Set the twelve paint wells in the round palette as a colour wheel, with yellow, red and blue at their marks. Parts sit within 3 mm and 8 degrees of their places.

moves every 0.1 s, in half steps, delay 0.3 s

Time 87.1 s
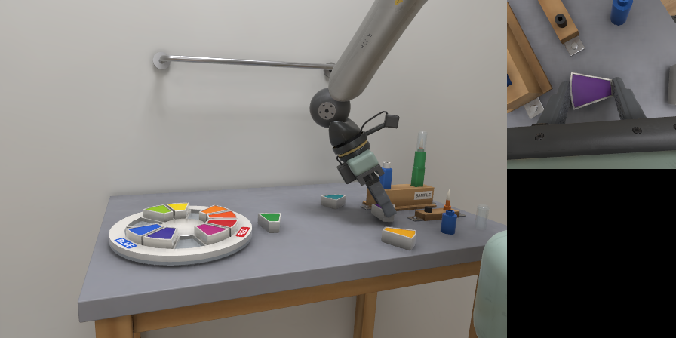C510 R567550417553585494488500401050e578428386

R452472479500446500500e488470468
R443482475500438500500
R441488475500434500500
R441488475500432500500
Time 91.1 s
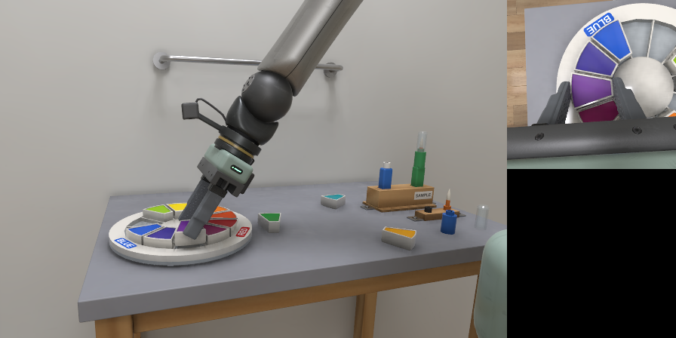C510 R474547376450585484469499595050e559426376

hold
hold
R500502500500500500514
hold
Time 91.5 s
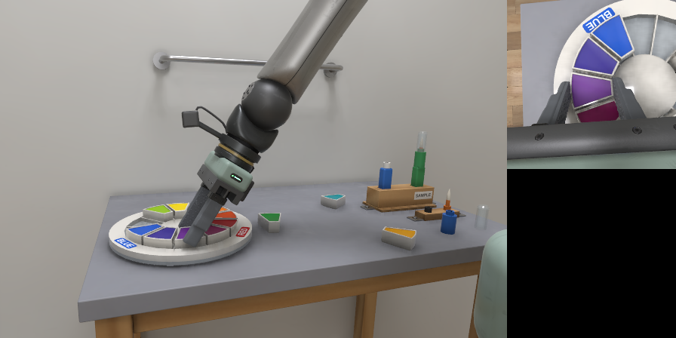C510 R474549376449585484469500595050e559428378

hold
hold
R500494500
R500488500
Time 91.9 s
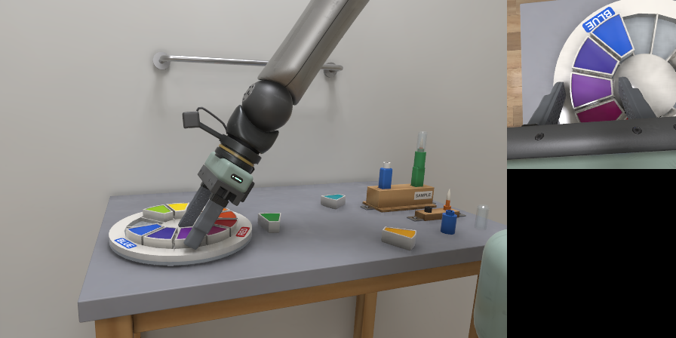C510 R474550376449585484469500595064e559428378

R503478503
R508470506500504500500
R520464520500510500500
R538466536500518500500
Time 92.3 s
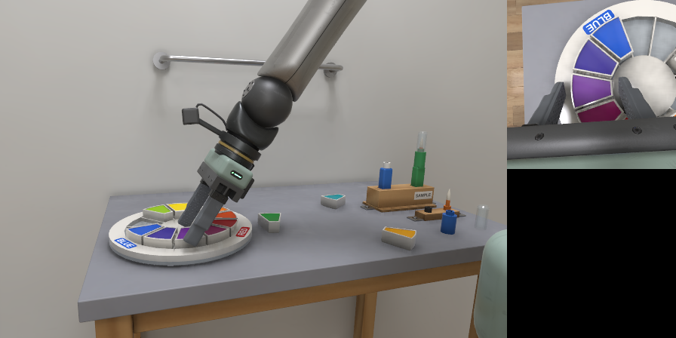C510 R474548376449585484469500595064e559427377

R558470556500528500500
R572476569500536500500
R580480578499540501500
R585484580499542501500
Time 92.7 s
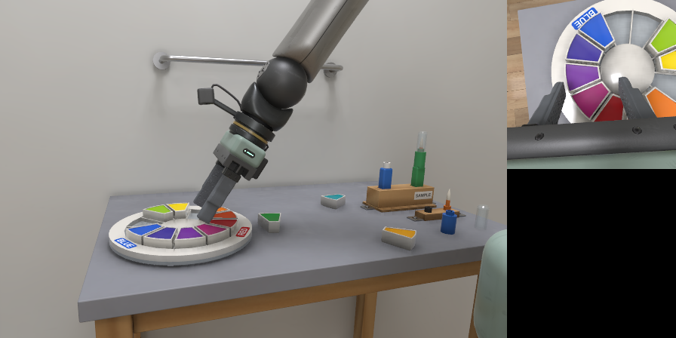C510 R481540382448585490480499598064e565421375

R585488580500542500500
R583494579500542500500
R583498581501542501500
R585502580501542501500
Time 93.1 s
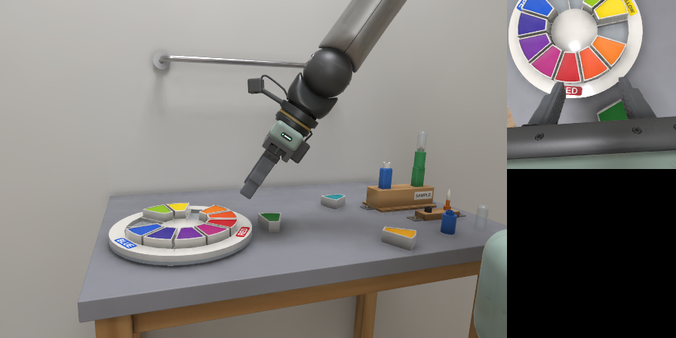C510 R499536400447584506511500599064e580415375

R585506580500542500500
R585510580500540500500
R583516581500540500500
R585522580501542501500e537520518
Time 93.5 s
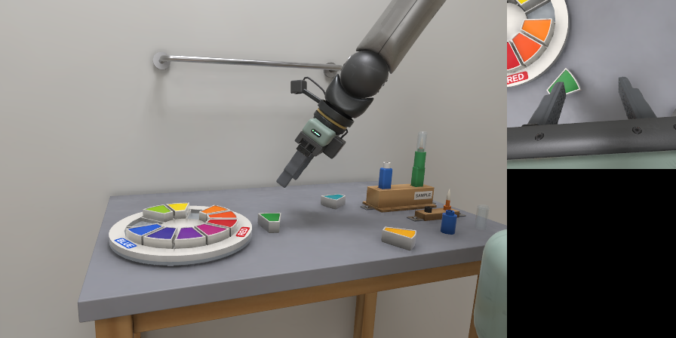C510 R518536417451584523543500590064e594415377

R577526571501538501500e533524519
R564526560500532500500e527526519
R547522544501522499500e520522517
R526514523501512499500e511514512
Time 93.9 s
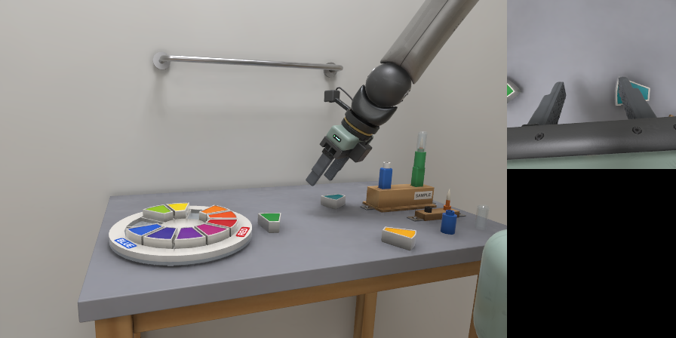C510 R537540435460583538569500573064e603418380

R511506512501506499500
R501502504500502500500
hold
hold
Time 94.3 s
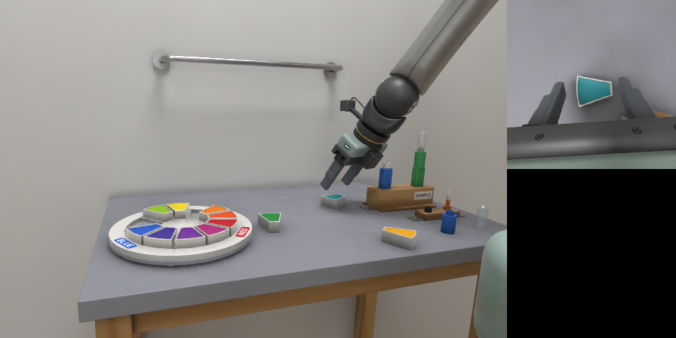C510 R546544443466583543579500562064e608422383

R499508499
R499518499500498500500
R500526500
R501528501
R500524500
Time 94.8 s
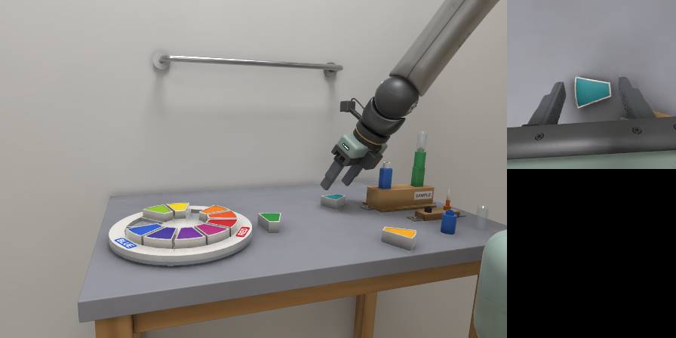C510 R546545443466583543579500562064e608423384

R500518500
R500510500
R500506500500500500460
R500502500500500500460
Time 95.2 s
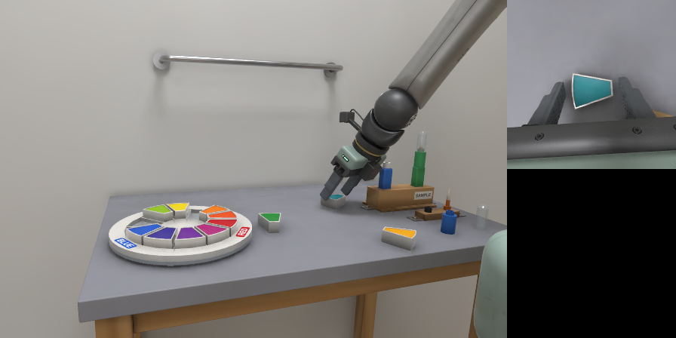C510 R546550443466583543578500562064e611429388

R500500500500500500460
R500500500500500500490
R500498500500500500490
R500490500500500500490
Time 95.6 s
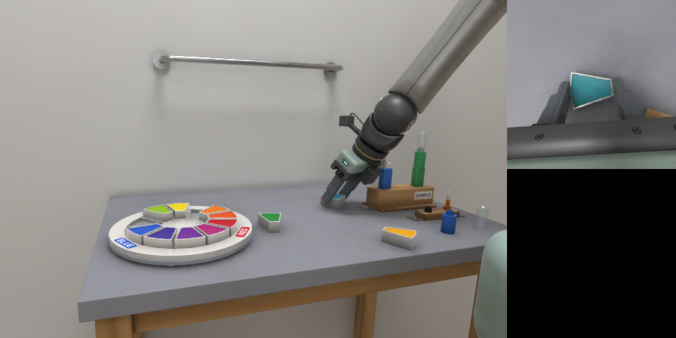C510 R546552443466583543578500562050e612430389

R499478499
R495464497
R486454494500502500500
R466454480500504500500
R445458466500506500500
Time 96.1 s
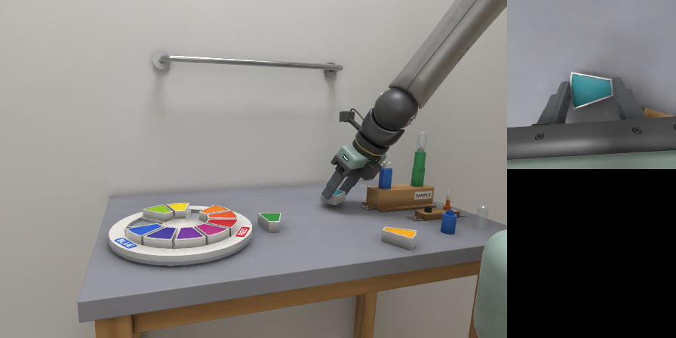C510 R546549443466583543578500562050e611428387

R425466454500510500500
R410478447500510500500
R403484442500510500500
R403486442500510500500
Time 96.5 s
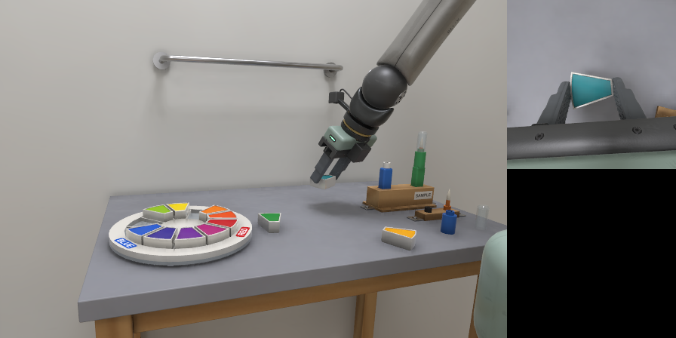C510 R537539438467583545581500559050e602418381

R403488442500512500500
R403492442500512500500
R403496442500510500500
R403500442500510500500
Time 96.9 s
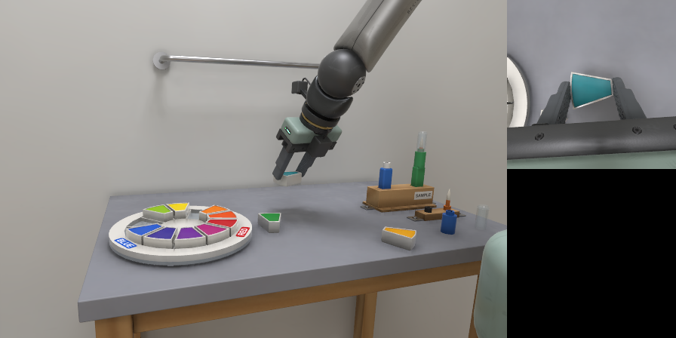C510 R515535425471583547585500552050e585415376

R404504441500510500500
R404506441500510500500
R403510442500512500500
R404514443501512501500
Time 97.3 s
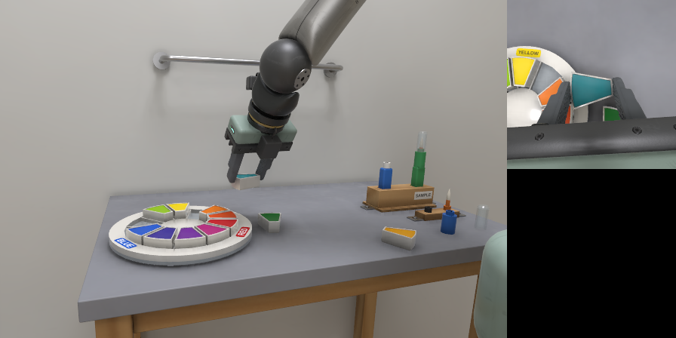C510 R493535412475583549589500545050e569417373

R404518443501510501500
R407520444500510500500
R419522451500508500500
R436520461500506500500
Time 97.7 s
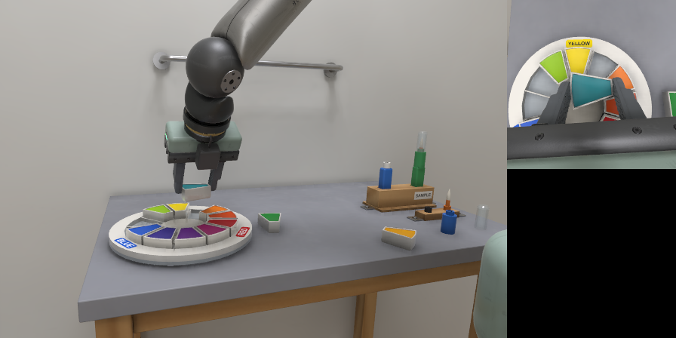C510 R471537399480583552593500537050e552425371

R460514476501504501500
R481508488
R495504497
hold
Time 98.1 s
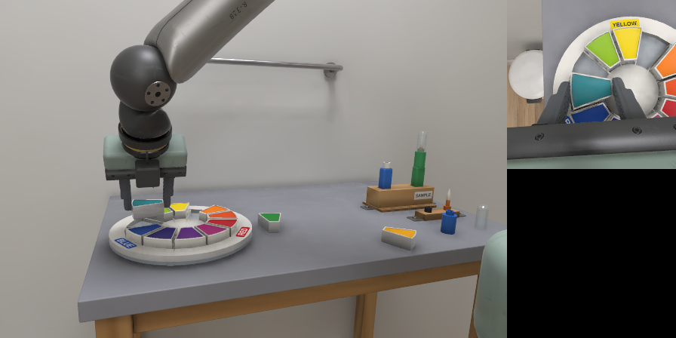C510 R455542389483583553595500531050e536436366

hold
R500498500
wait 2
R500506500499502499500
R501512499
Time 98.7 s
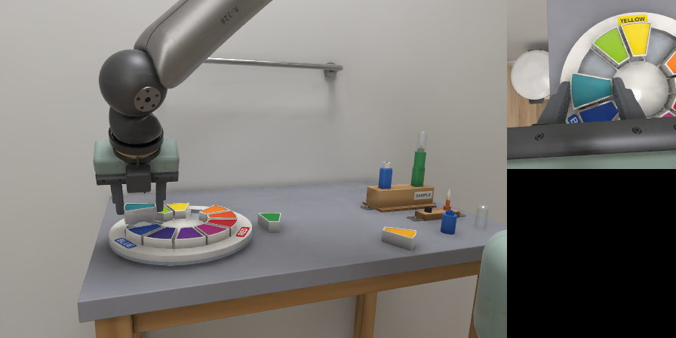C510 R453543389483583553595500531050e534438365

R501518499500500500500
R501522499
R500522500
R500518500
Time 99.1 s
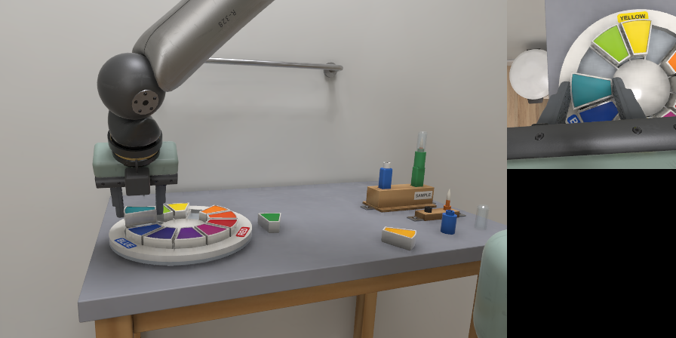C510 R453544389484583553595500530050e534439365

R500512500
R500508500
hold
R500502500
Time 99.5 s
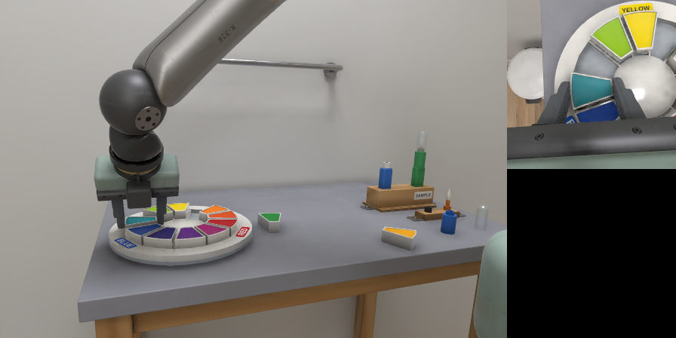C510 R454549388484583553595500530050e532442366

hold
hold
R500502500500500500514
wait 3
R500496500
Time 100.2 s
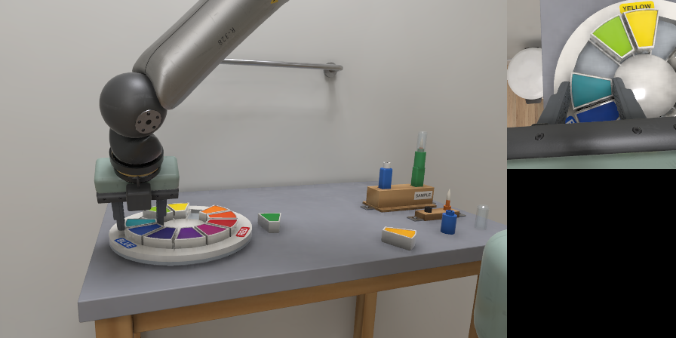C510 R453549388484583553595500530055e532442366

R500488500
R503478500e512488505
R508468500500502500500
R527464500500506500500
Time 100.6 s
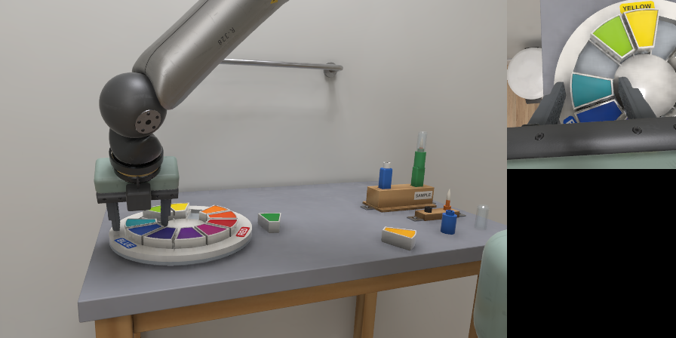C510 R453549388484583553595500530064e532442366

R551466500500512500500
R578472503500518500500
R599478503499524499500
R610482504499526499500
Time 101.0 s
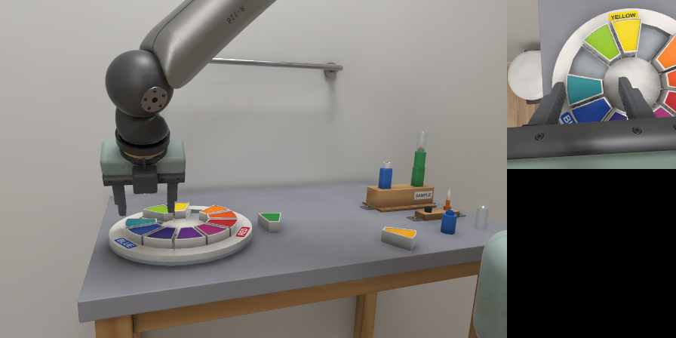C510 R458542388485583553596500527064e535437366

R612484502499526499500
R613488501497528500500
R615492502497528500500e551458497
R616494504499528499500e548464497
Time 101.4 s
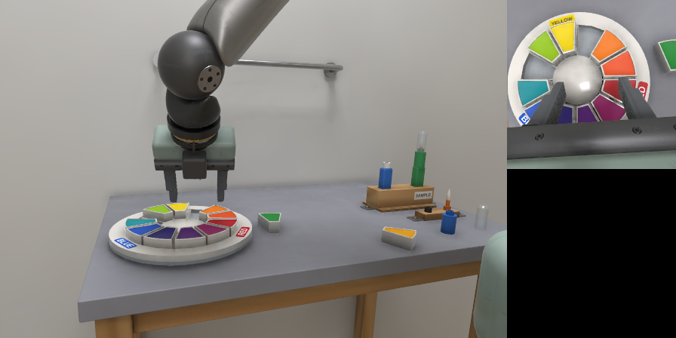C510 R480537389495583555600500510064e545426365

R615498502499528499500e546466494
R615502502500528500500e544470493
R615504502500526500500
R615508502499526499500
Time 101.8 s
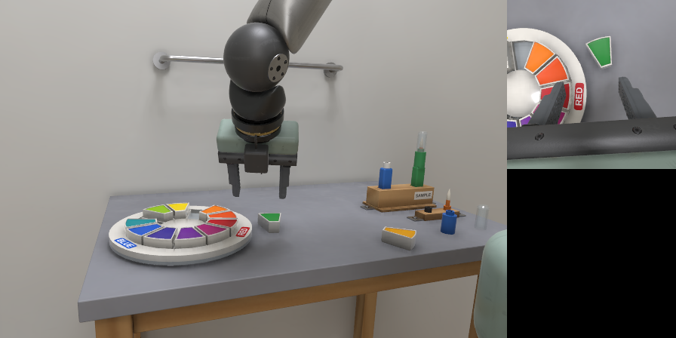C510 R505535389506584554599500488064e556416364

R612512502499528499500
R612516502499528499500
R612520502499526499500
R603524502499524499500e529500517
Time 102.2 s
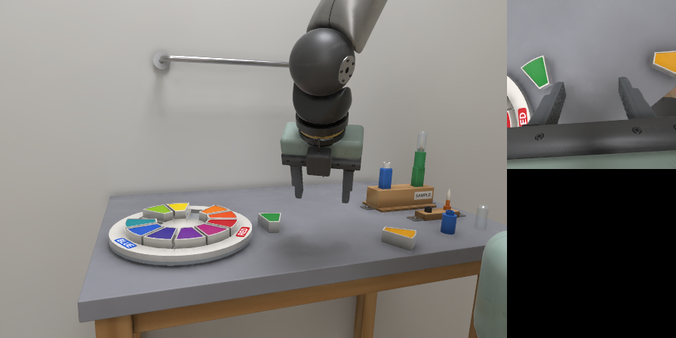C510 R531537389517584551595500468064e566410362

R586524501500520500500e524506521
R562520501500514500500
R533514500500508500500
R513508499500504500500
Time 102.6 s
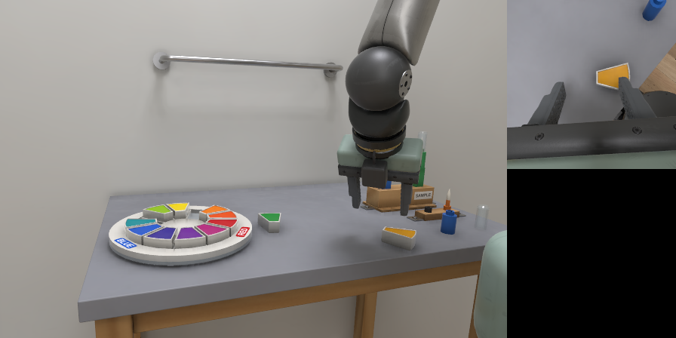C510 R555541390526585546587500451064e573408363

hold
hold
hold
hold
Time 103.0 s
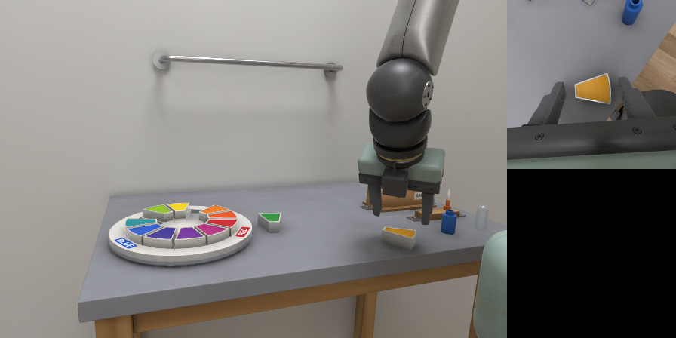C510 R561544389529585545584500446064e575409366

R501508501
R501518501
R500526500
R500528500
R500524500
R500518500
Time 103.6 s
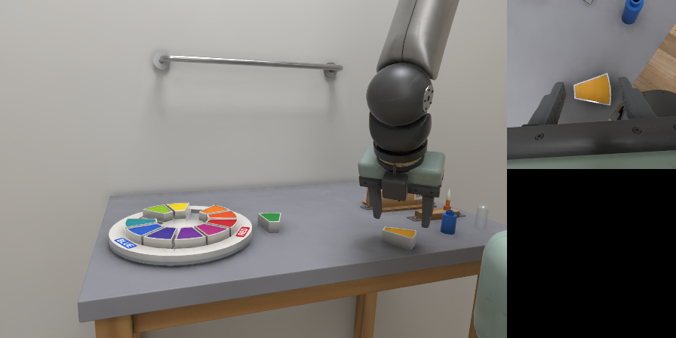C510 R562546390529585545584500446064e574411368

R500510500e503514516
R500504500500500500460e510510515
R500502500500500500460e508506509
R500502500500500500460
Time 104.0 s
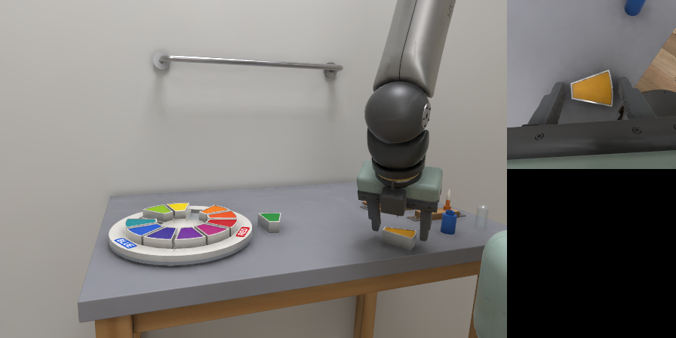C510 R561551390529585545584500446064e571416372

R500502500500500500490
R500500500499500499490
R500490500499500499490
R500478500
